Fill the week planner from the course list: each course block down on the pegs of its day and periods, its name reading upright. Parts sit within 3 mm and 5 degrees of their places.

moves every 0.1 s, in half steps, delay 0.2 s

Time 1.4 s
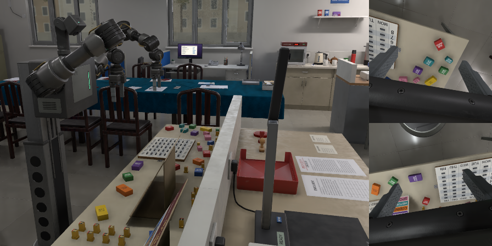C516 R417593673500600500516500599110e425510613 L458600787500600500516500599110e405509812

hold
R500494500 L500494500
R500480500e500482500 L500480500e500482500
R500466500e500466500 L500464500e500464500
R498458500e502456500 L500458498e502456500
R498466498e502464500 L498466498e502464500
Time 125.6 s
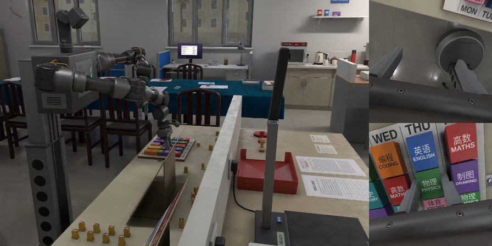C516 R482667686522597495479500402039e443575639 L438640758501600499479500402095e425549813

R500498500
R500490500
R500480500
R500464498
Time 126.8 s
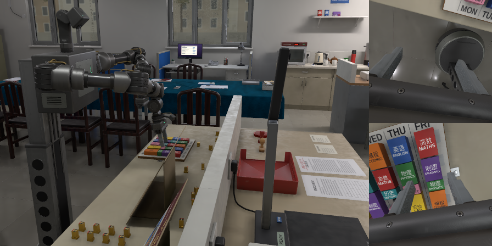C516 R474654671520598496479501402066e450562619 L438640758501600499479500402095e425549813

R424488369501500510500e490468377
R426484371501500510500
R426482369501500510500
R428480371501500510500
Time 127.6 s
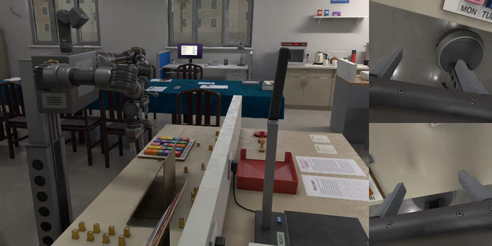C516 R445647621509600499479501402095e443550568 L438640758501600499479500402095e425549813

R428476375501500508500
R435480388499500508500
R446482406500500506500
R460488433500500506500
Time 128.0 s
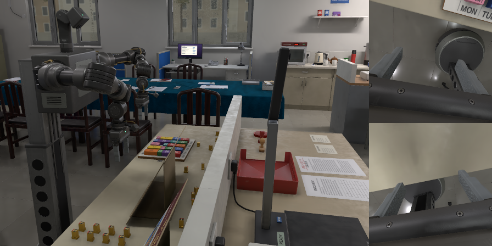C516 R431642596503600500479501402095e425546542 L438640758501600499479500402095e425549813

R475492456
R489496479
hold
R500500500
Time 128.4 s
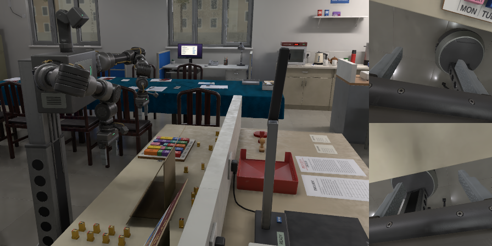C516 R422639582500600501479501402095e408546528 L438640758501600499479500402095e425549813

hold
hold
hold
hold
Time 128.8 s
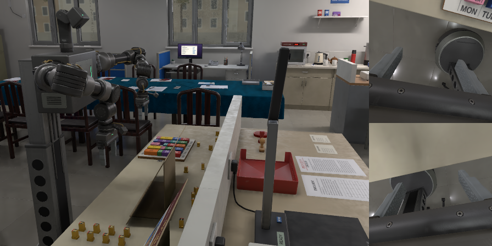C516 R422639581500600500479500402095e407546527 L438640758501600499479500402095e425549813

hold
hold
hold
hold
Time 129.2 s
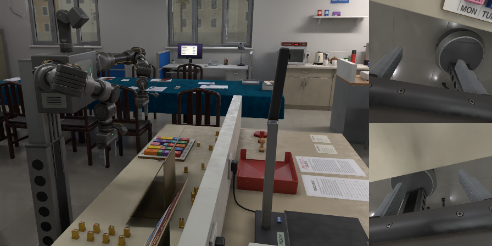C516 R422639581500600500479500402095e407546528 L438640758501600499479500402095e425549813

hold
hold
hold
hold
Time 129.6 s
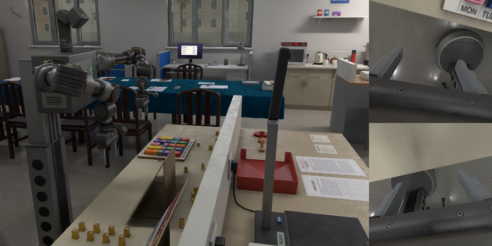C516 R422639581500600500479500402095e407546528 L438640758501600499479500402095e425549813

done
